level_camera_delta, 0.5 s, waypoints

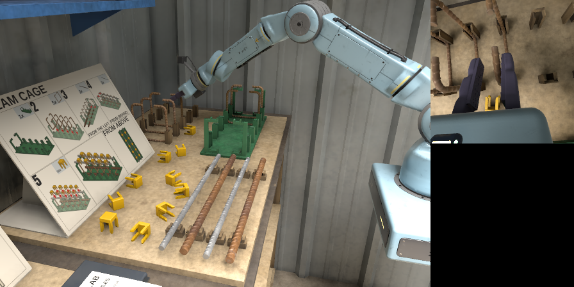R -131 333 1210, -78 58 24, 26 -5 96, 24. Base. Camera 468, 0 39 92, 100 0 0

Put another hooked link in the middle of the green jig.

R499500500500500500476 B500500500
